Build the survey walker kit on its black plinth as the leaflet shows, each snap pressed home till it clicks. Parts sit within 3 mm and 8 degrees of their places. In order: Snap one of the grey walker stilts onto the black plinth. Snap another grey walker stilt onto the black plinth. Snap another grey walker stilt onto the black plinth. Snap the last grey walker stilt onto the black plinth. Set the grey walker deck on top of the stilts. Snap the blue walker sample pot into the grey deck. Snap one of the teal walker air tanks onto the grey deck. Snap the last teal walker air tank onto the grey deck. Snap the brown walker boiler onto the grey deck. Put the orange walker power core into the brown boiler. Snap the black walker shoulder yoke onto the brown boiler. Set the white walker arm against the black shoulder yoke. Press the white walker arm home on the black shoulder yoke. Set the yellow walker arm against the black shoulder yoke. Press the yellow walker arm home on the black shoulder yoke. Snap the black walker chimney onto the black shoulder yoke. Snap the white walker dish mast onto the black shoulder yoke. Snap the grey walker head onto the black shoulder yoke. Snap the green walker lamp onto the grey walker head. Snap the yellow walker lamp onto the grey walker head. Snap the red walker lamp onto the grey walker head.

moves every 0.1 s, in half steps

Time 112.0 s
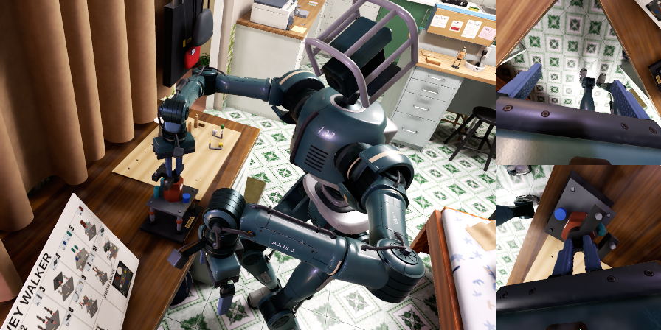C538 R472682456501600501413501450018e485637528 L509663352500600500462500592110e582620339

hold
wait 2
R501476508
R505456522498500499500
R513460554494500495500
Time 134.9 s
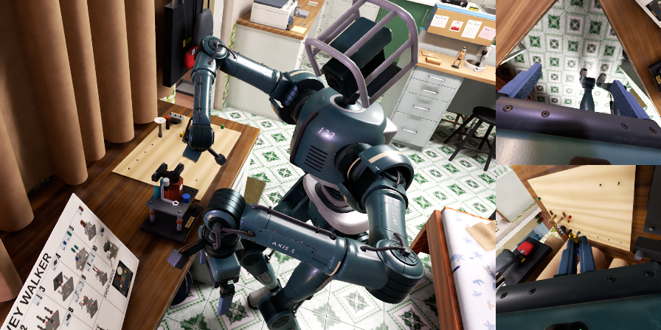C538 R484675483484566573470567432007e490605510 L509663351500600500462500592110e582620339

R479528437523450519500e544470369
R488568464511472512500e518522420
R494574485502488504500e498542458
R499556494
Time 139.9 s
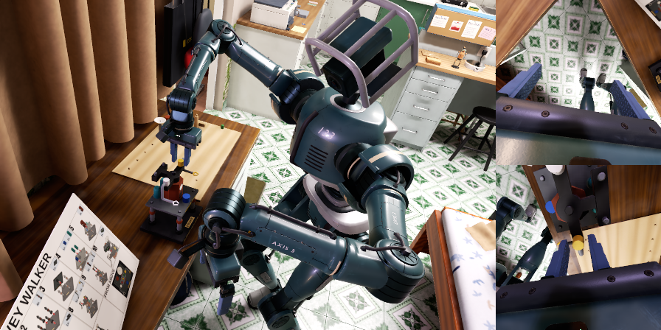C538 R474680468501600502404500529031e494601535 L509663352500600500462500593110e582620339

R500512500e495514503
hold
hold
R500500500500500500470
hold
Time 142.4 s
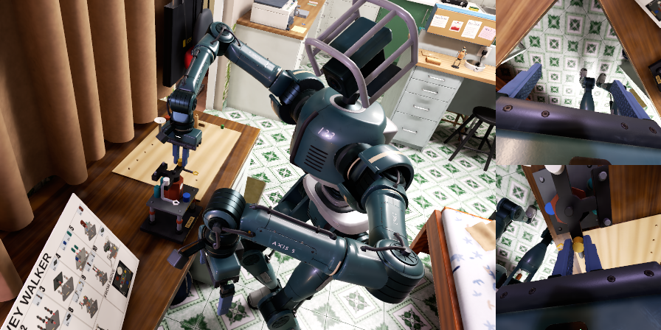C538 R475680468500600501404500529017e493603536 L509663351500600500462500592110e582620339

R500502500
R500506500500500500510
R500506500500500500507
hold
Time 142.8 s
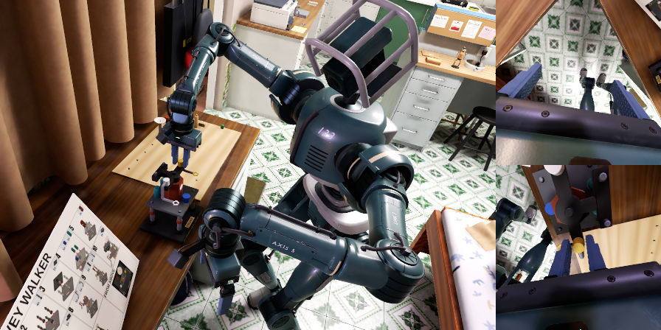C538 R475681468500600501404500529024e493603536 L509663352500600500462500592110e582620339

hold
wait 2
R500474503
R497452513
R488458547e522484546
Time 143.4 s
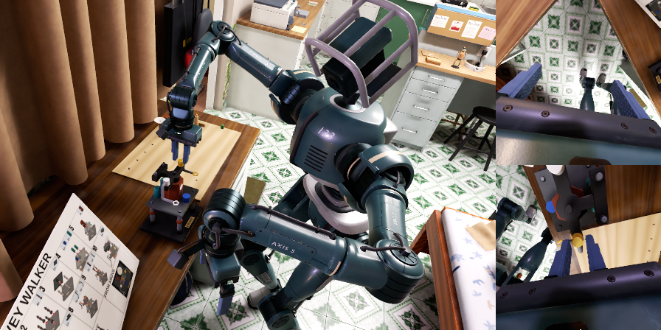C538 R474676469500600501404500529024e494602538 L509663351500600500462500592110e582620339

R480478582500500500514
R475502601e525530590
R474520602e524550591
R474530602e527550581
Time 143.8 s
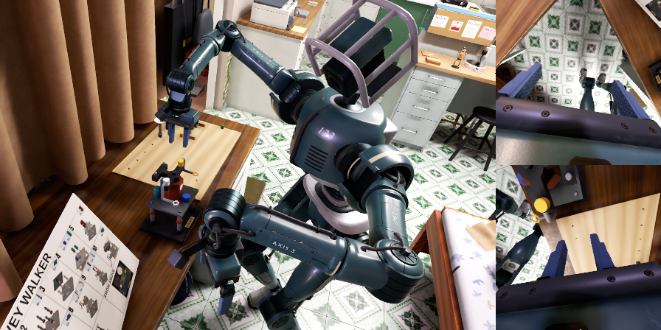C538 R470675488500600500404500529038e499607556 L509663352500600500462500592110e582621339

R475532601e532550575
R475532601e536554570
R474532602e539548563
R472532601
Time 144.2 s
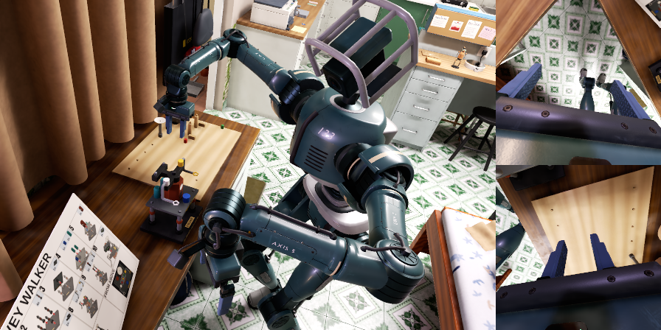C538 R464683510500600500404500529038e507618571 L509663352500600500462500592110e582621339

R475532598
R474532600
R474532602
R474532602
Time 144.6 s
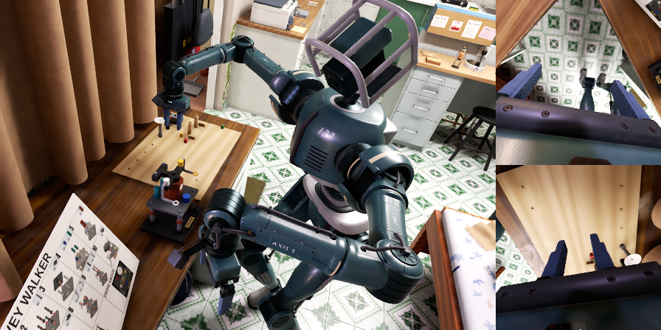C538 R459689532501600500404501529038e515626580 L509663352500600500462500592110e582621339

R475534601
R475532598
R475532598
R472532601
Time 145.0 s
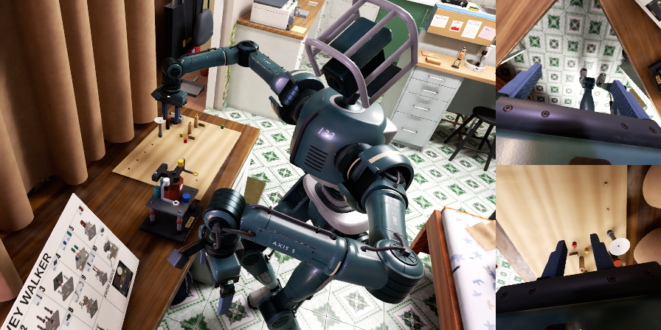C538 R454697554501600500404501529038e521630584 L509663352500600500462500592110e582621339

R475534601
R475532598
R475534598499498502500
R476538591
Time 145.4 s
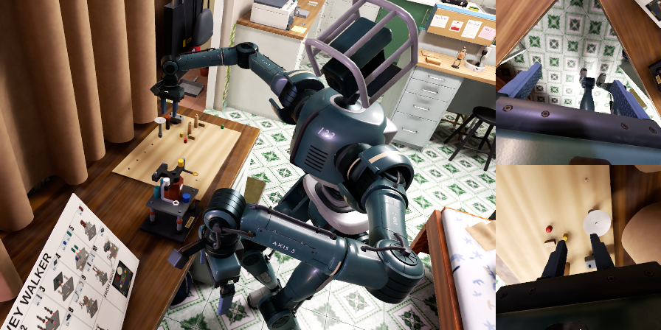C538 R448705578501600499404501528038e519632584 L509663352500600500462500592110e582621339

R479542580
R485540557
R488534537
R493520518
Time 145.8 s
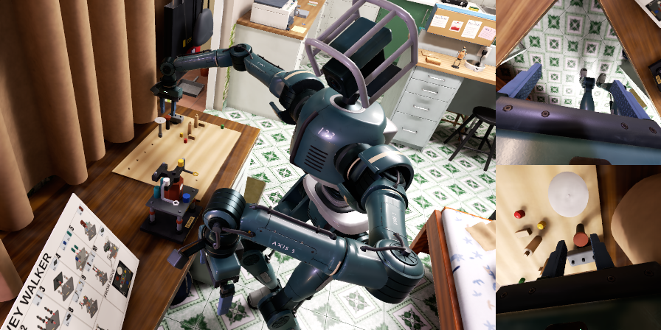C538 R445712589500600500404501528038e515633581 L509663352500600500462500592110e582621339

hold
R500500500
hold
R500502500
R500516500501500498500
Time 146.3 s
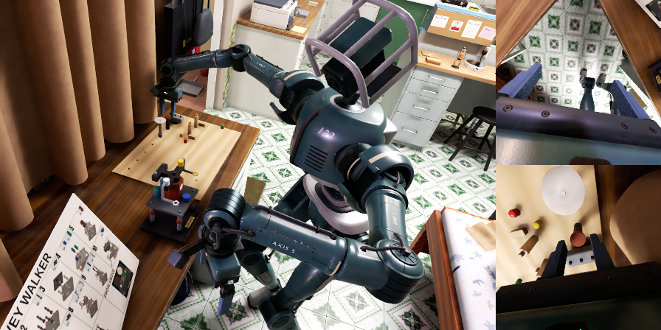C538 R445713590500600500404500528038e515634580 L509663352500600500462500592110e582621339

R503532500
R503534500
R500526500
R499514502502500501500
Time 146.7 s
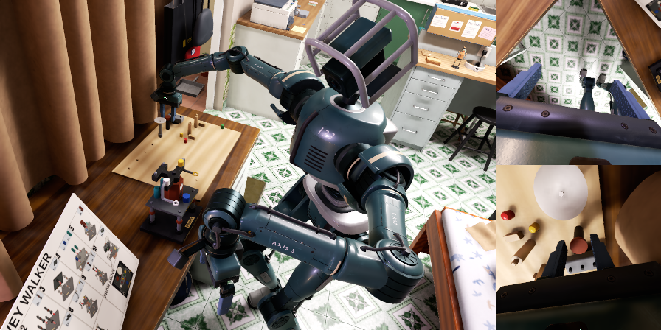C538 R445719590501600501404501528038e513635579 L509663352500600500462500592110e582621339

hold
hold
R500500500500500500462
hold
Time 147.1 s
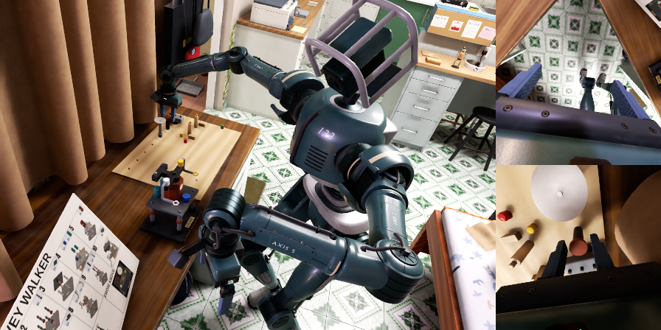C538 R445720590500600501404500528034e513635579 L509663352500600500462500592110e582621339

hold
hold
hold
hold
R500472500
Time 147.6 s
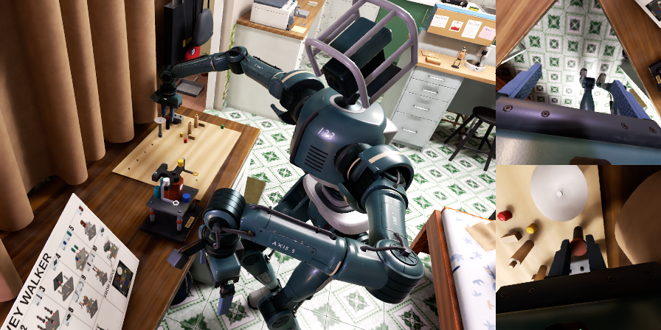C538 R445720590500600501404500528025e513635579 L509663352500600500462500592110e582621339

R500444497
R501416496
R502404488
R505408463
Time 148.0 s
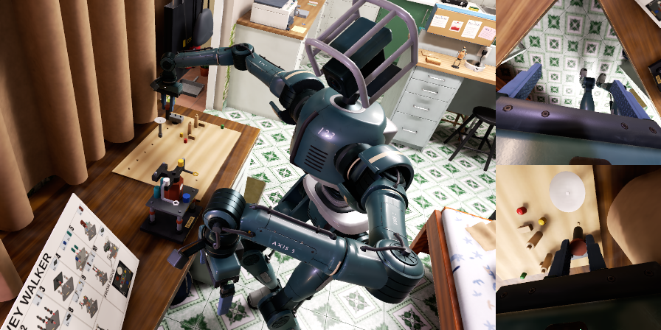C538 R445704589500600501404500528025e518632583 L509663352500600500462500592110e582621339

R507424434
R509444412
R509462399
R510470395
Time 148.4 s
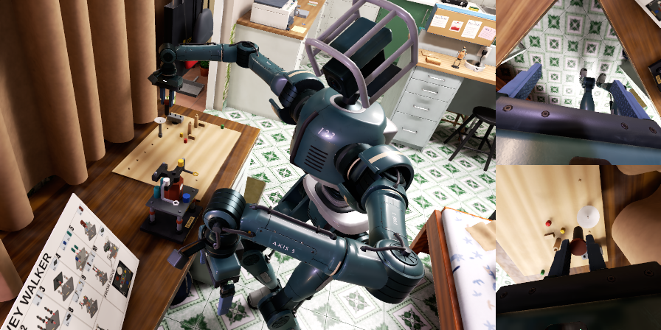C538 R447691571500600501404500528025e520631584 L509663352500600500462500592110e582621339

R511472394e486484489
R511472394e477482484
R510472395e475478480
R510472395
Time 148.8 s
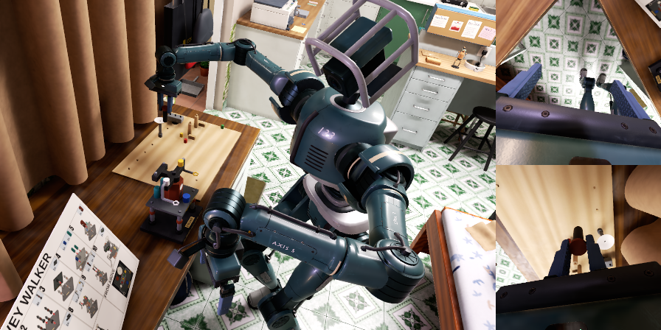C538 R449684545500600501404500528025e514626579 L509663352500600500462500592110e582620339

R510470395
R510472395
R510472395
R510472395
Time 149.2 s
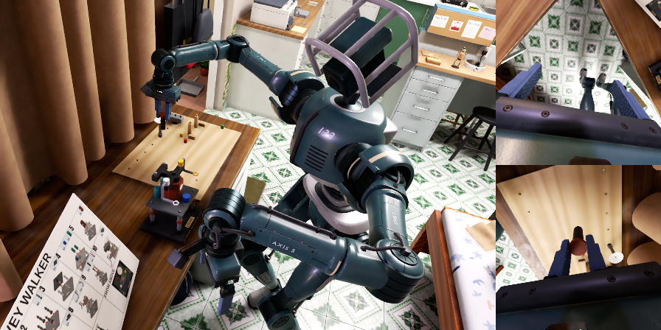C538 R451679525500600501404500528025e508623573 L509663352500600500462500592110e582620339

R510472395e461472450
R510472395e461466443
R510472395
R512472396500502500500
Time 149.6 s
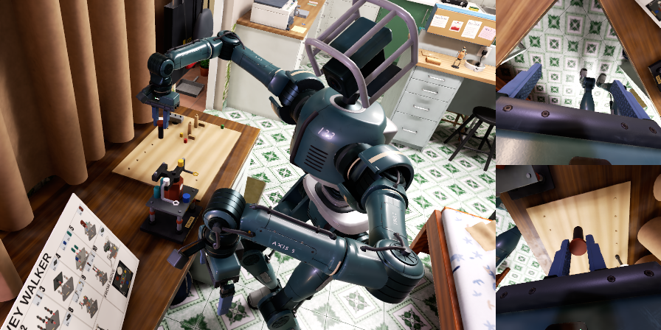C538 R453672502500600502404500528025e499616561 L509663352500600500462500592110e582621339

R512472396
R510472395
R510472395e473474419
R510476395e478474416
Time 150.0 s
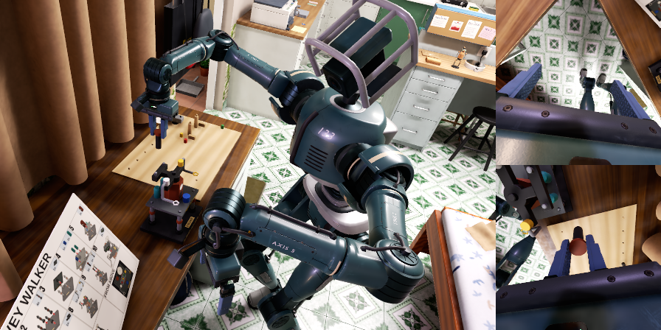C538 R455666480500600502404500529025e492611544 L509663352500600500462500592110e582620339

R511480394e481482412
R510488395e485488411
R509498407e490494420
R506514435e492504442
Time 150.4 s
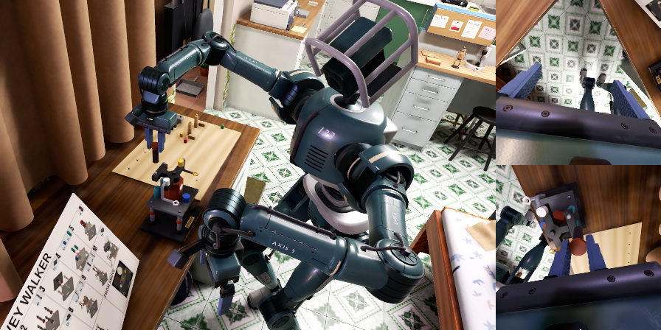C538 R457663458500600502404500529025e489608525 L509663351500600500462500592110e582620339

R503526464e495510471
R500520487
hold
R500500500
hold
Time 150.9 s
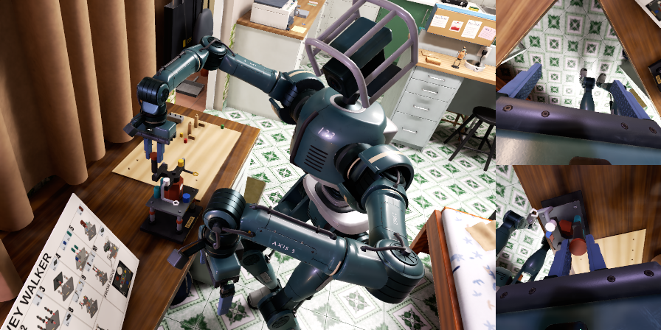C538 R458667453500600501404499529025e488610521 L509663352500600500462500592110e582620339

hold
R503500503498500499500
R506500502
R503500503498498499500
hold
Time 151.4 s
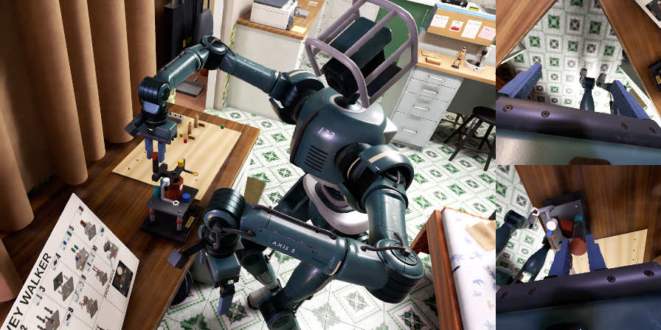C538 R459667453500600501404500528025e488610522 L509663352500600500462500592110e582620339

R500504500
R500508500
R500516500
R500520500
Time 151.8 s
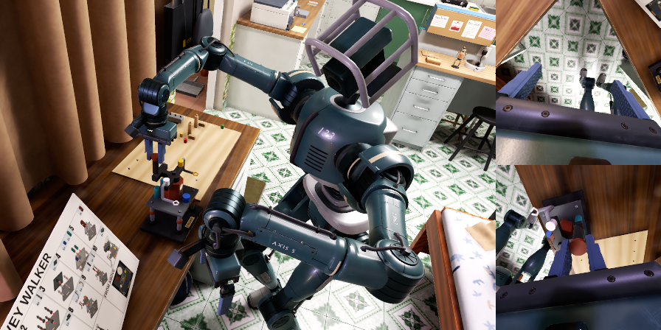C538 R458669453501600500404501528025e488611522 L509663352500600500462500592110e582620339

R500514500
hold
hold
R500512500
R500518500
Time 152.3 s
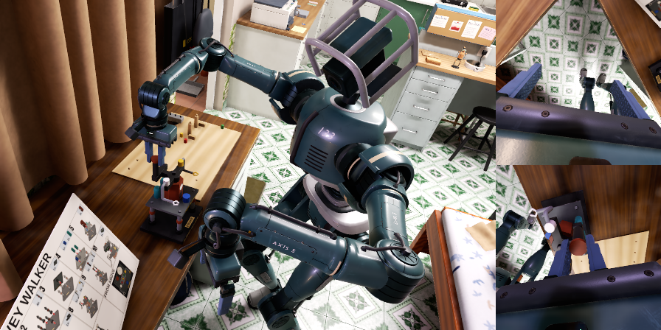C538 R458670453500600500404500528025e488611522 L509663352500600500462500592110e582620339

R500524500
R500526500
R500516500
R502506501
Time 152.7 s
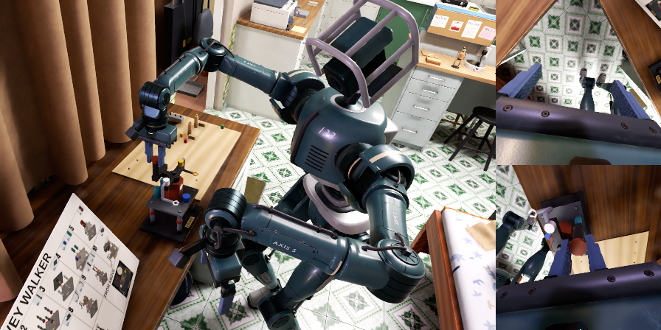C538 R458671453500600500404500528025e487612522 L509663352499600500462500592110e582620339

R502498501
R502492501
R500490500
hold
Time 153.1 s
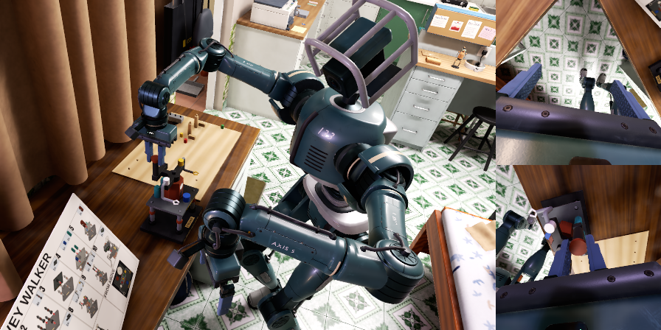C538 R458670453500600500404500528025e488612522 L509663351500600500462500592110e582621339

hold
hold
R503500500
R502504501500500500510
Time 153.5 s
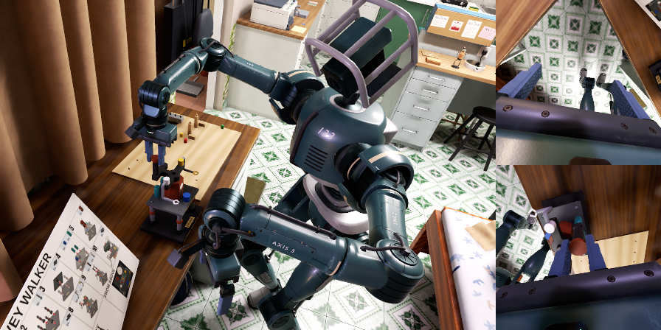C538 R459670453500600500404500528025e488611522 L509663352500600500462500592110e582620339

R500506500500500500508
R500502500
hold
hold
hold
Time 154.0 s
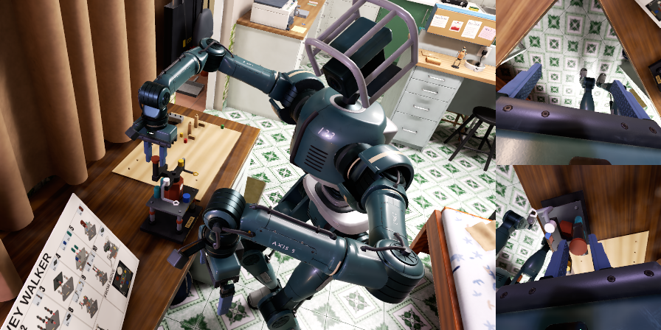C538 R459670453500600500404500528033e487612522 L509663352500600500462500592110e582620339

R499476502
R498454509e507476503
R495456542e511476534
R488476578500500500528e511488566
